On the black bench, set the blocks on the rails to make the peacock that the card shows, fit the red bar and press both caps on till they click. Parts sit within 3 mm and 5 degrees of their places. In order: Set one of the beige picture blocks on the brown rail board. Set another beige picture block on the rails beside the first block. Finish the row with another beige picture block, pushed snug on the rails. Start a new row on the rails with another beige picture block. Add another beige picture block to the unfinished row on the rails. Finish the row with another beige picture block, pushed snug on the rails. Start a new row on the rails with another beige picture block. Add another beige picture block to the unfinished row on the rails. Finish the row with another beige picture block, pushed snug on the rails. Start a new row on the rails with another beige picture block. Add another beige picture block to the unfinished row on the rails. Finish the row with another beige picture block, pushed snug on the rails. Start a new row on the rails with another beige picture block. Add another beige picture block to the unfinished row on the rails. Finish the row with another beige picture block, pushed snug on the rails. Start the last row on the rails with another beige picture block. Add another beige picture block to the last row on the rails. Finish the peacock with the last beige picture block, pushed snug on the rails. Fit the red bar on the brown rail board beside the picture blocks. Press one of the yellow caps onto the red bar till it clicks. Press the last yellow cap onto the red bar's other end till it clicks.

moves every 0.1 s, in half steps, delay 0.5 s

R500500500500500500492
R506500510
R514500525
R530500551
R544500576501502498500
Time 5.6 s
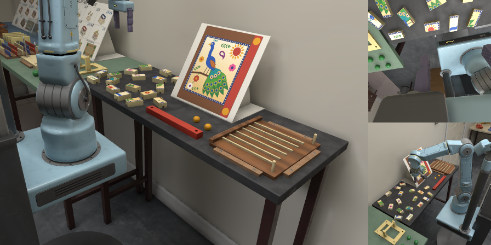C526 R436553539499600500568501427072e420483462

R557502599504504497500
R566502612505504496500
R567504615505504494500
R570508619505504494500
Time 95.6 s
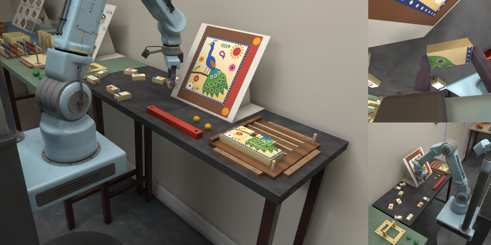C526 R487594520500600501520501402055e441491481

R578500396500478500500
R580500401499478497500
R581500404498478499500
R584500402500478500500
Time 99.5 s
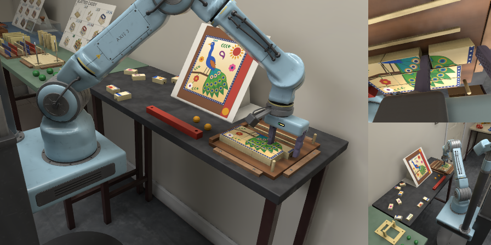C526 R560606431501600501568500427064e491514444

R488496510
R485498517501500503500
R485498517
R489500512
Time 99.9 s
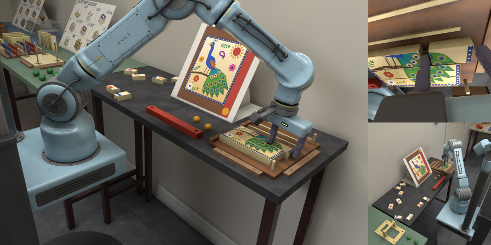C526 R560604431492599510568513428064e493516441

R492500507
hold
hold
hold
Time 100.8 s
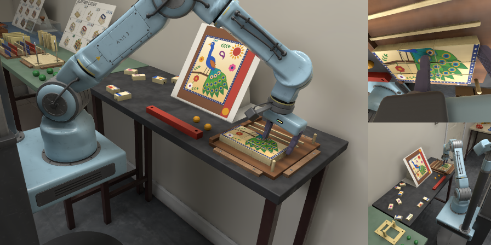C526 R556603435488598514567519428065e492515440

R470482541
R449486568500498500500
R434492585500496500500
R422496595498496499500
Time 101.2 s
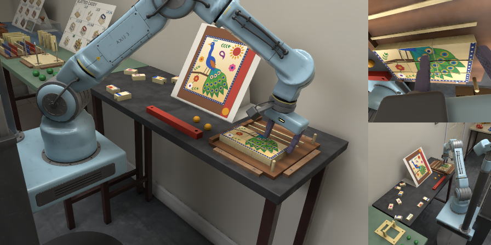C526 R557601434488598515567519428064e492516440

R418498595497496496500
R411498598492494494500
R411498594489494490500
R411498591488494489500
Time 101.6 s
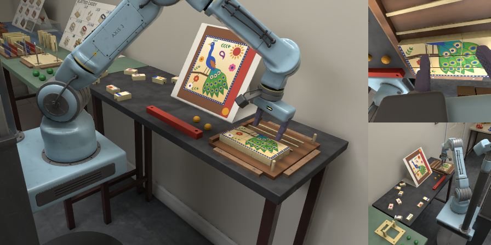C526 R548597445488598515568519429064e486509444

R412498588486494488500
R411500591489492490500
R410500593493492492500
R412498592496492495500
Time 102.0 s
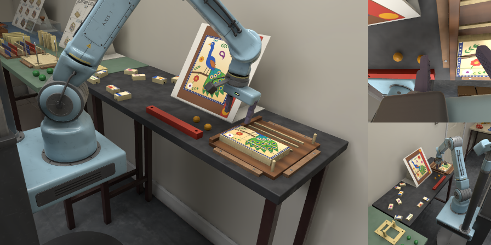C526 R530597466491599510571513431064e473499454

R411500596498492499500
R414500598500494500500
R418500599502494501500
R419500605501492503500
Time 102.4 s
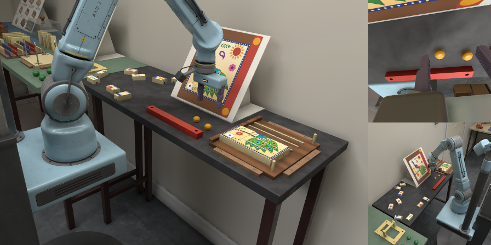C526 R511597485499600501575502434064e457492464

R426500606499492502500
R434502612500494500500
R442502614502496501500
R449500618502496501500
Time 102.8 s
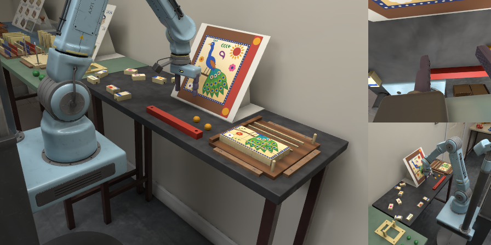C526 R492597506501600500578499437064e447489470

R455502623500494500500
R467506622
R476510622
R485514605
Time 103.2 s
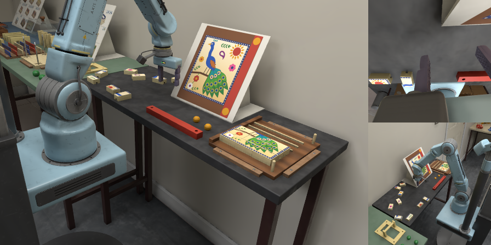C526 R476597529500600500581500441064e442491480

R492518586502498501500
R498524553
R501524525
R501514507
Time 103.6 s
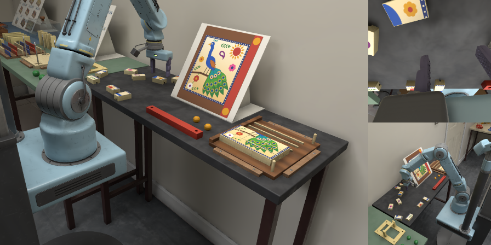C526 R468598556500600499583499444064e441497495

R500504500
hold
R500500500
R500502500
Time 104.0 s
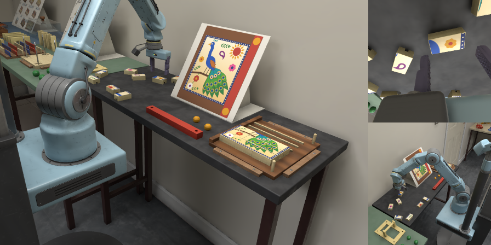C526 R466602571500600500583500445064e443506507

R501512498
R499524497
R499530497
R500526500
R500516500
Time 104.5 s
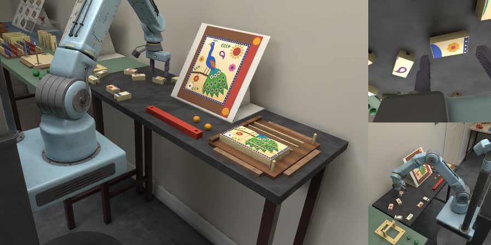C526 R466603572500600500583500445064e443507509

hold
hold
R500498500500500500460
R500500500500500500460
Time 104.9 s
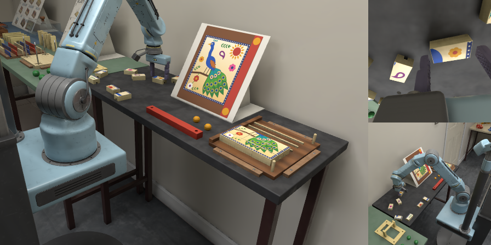C526 R466607571500600500583500445064e444509510

R500500500500500500460
R500500500500500500460
R500500500500500500490
R500500500500500500490
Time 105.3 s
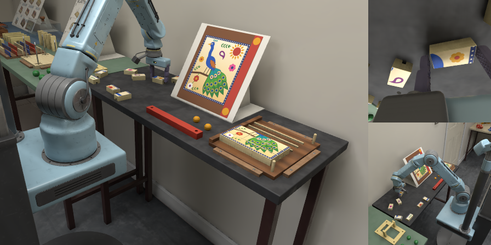C526 R466609571500600500583500444064e444510511

R500500500500500500490
hold
hold
hold
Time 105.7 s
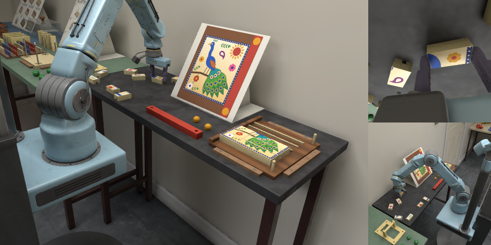C526 R466609571500600500583500444055e444510511

hold
R500484500
R501466498
R505450487500502500500
R510446467500510500500
R519452436500528500500
R530464410500548500500
R543480394500564500500
R548490390498576499500
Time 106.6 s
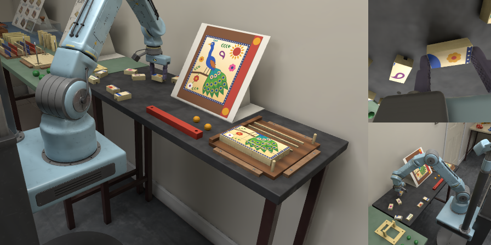C526 R466605571500600500583500445055e443508509

R553496392498584499500
R557498392498590499500
R561500394500590500500
R561500399500590500500
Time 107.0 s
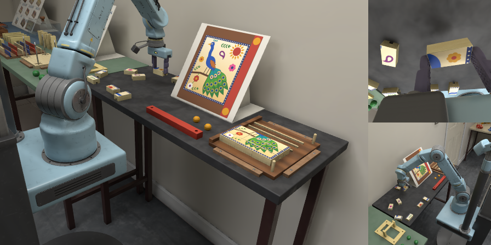C526 R470596558500600501570501429055e441499498

R562498401500588500500
R564500402498590499500
R564500402498590499500
R563500400500588500500
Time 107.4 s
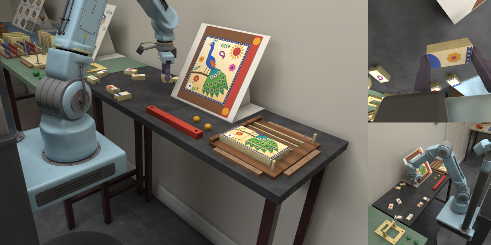C526 R481594535500600500516500401055e440493487

R564500396500590500500
R564500398500588500500
R569500396498590499500
R573500393500590500500
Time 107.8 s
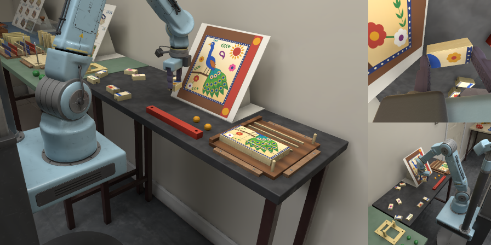C526 R495595513500600500450500414055e442491481

R577500393501590498500
R580500397501586498500
R585502404501582498500
R592502408501574498500
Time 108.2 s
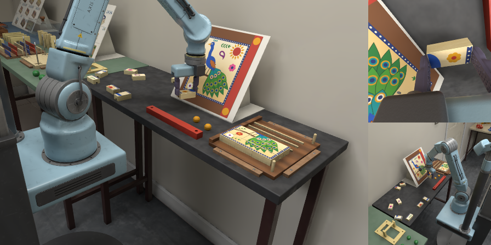C526 R508595491500600500407500464055e448492478

R596504421501560498500
R600508432500546500500
R589514453500524500500
R575516467
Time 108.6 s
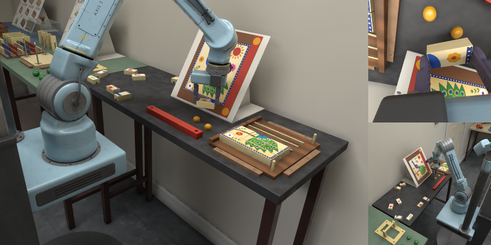C526 R525594469500600501405500531055e460497479

R549520483501500498500
R525522495
R508514502
hold
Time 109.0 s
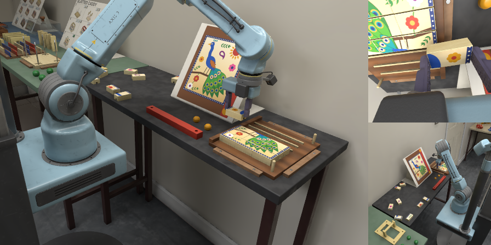C526 R546595451500600502429499571055e478509478

R499500502
hold
R500502500
R498510499
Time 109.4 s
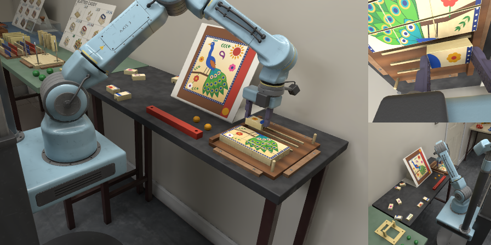C526 R557599446501600502432499574055e488517475

R498518499
R497520501
R498518499
R498514499
R500514500
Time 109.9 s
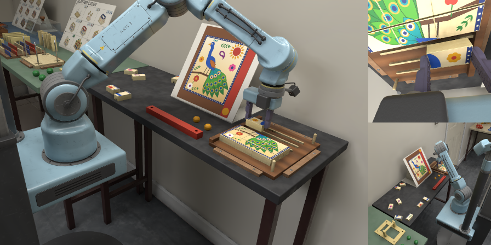C526 R557600447501600502432499573055e489518475

R500510500
R500506500500500500510
R500502500500500500503
R500502500
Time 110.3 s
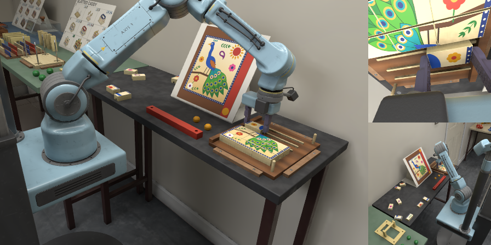C526 R557604446501600502432499573055e490519475

hold
hold
hold
hold
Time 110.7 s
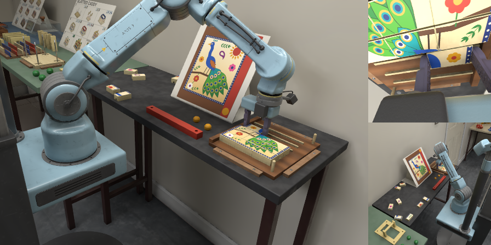C526 R557606446501600502432499573055e490520476

hold
R500484500
R495468502
R474460511
R448466523500500500506
R419472539
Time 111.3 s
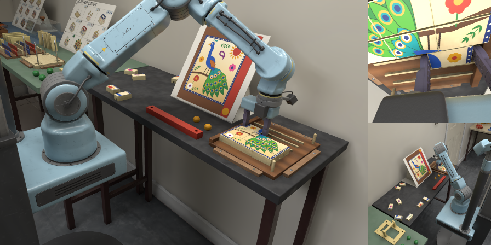C526 R557606446501600502432499573058e490520476

R398480554497498501500
R391490568497490501500
R395496574497478501500
R400498581497458501500
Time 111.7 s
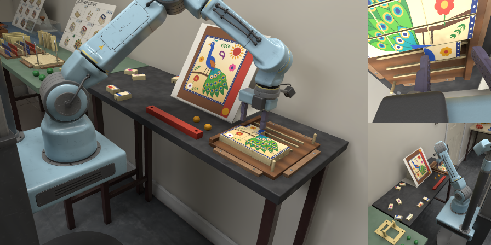C526 R553600448501600502432499573058e487516476

R403498592499442502500
R406500596499430502500
R406500600499426502500
R402500603499428502500
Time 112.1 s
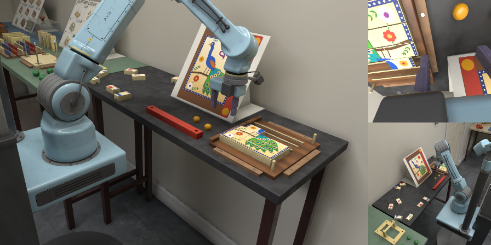C526 R532597460501600501428500569064e469504482

R403500597499436502500
R409500581501452503500
R423500562502472501500
R445500537500486500500
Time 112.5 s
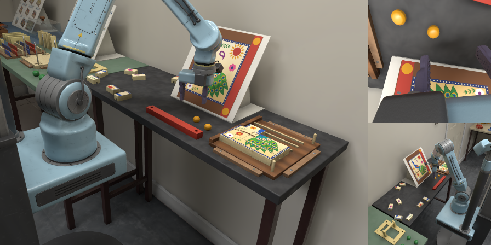C526 R510597480501600500405501531064e450495483

R462500521
R482502509
R495500502
hold
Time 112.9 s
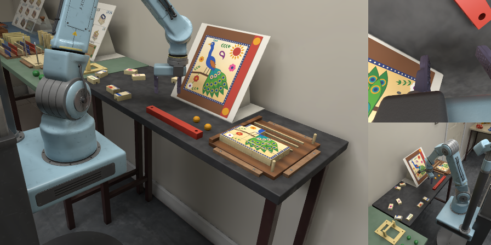C526 R490597499500600500401500489064e436490481

hold
B500499500
B500491500
B500477500
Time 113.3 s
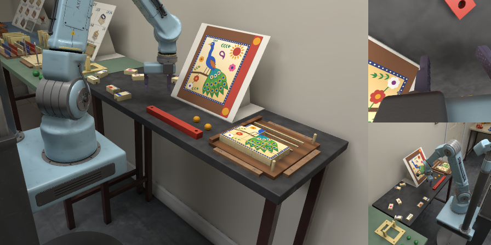C526 R484597503500600500401500485064e431489479

B500462500
B500452500
B500450500
B500456500
B500469500
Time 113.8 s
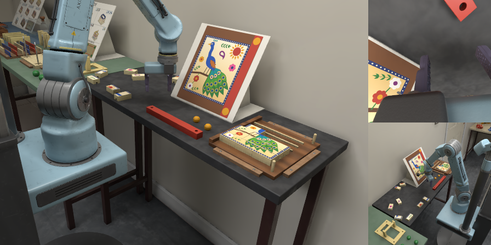C526 R485597501500600500401500486064e432489478

B500487500
R498500504500500500500
hold
hold
